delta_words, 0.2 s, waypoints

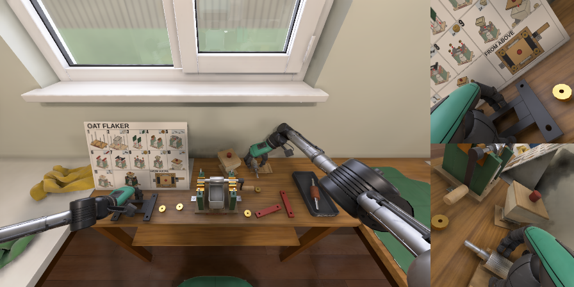R 201 557 472, 3 100 -1, -100 3 2, 42, tips 15 18 124, 24 75 125, 6 75 126, -10 40 66, -21 39 59. L -318 564 268, 1 100 3, 0 3 -100, 49, tips 15 -15 124, 24 -79 126, 6 -79 125, -10 -43 56, -22 -42 51. Head 0 38. Camera 585, 0 66 75, 100 0 0

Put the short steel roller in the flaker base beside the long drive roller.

R away 1 tipaway 0 open 1t500500500i500500500m500500500r500500500l500500500 L right 0 close 15t502477496i499511498m500512497r500500500l500500500 E500500
